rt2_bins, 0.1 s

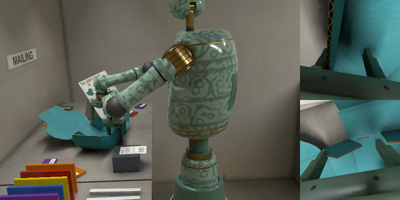R 560 -57 78, 10 1 -99, -99 -8 -11, 99. L 435 36 15, 3 -16 -99, 100 8 2, 55. Base. Camera -268 1458 634, 32 -91 -26, -95 -32 -5

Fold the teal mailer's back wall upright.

0 128 128 128 128 129 128 31 128 128 128 128 128 128 126 128 128 128
